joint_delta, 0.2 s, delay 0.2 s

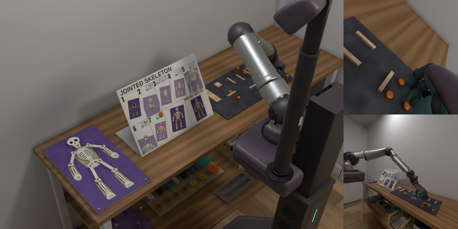R joints 16 70 -45 83 49 15 11, 461 -473 49, 0 1 -100, 13 -99 -1, 12, tips 17 27 106, 18 64 107, 6 43 74, -10 40 66, -21 39 59. Torso joints 738. Base. Camera -560 1057 1364, 57 -49 -66, -65 -76 0

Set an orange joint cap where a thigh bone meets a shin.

R522509511478498497489501t500501501i499502501m500500501r500500501l500500501 B500500500
